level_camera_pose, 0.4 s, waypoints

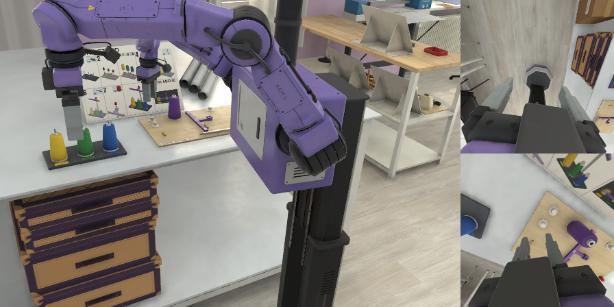R -285 670 1677, -1 100 -1, 35 1 94, 34. L -298 402 849, 0 100 0, -31 0 95, 94. Base. Camera 1689, 2 48 88, 100 -4 0
R429668669499600499535501594034 L425600462500600500469500595094 B500500500

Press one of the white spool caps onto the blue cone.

R432669673500600500536500593034
